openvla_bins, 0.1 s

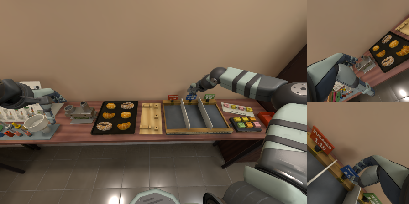R 250 -45 725, 1 69 72, -4 -72 69, 15, tips 13 25 104, 20 53 105, 5 53 106, -8 34 55. L -336 28 395, -1 70 71, 23 70 -68, 81, tips 13 10 103, 18 -89 104, 3 -90 105, -11 -90 102. Base. Camera 582, 0 -70 -71

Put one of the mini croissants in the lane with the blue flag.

128 123 123 128 128 128 48 128 128 128 128 128 128 128 128 128 128 128 128 128 128 128 128 128 128 255 128 128 128 128 128 128 128 128 128 128 128 128 128 128 128
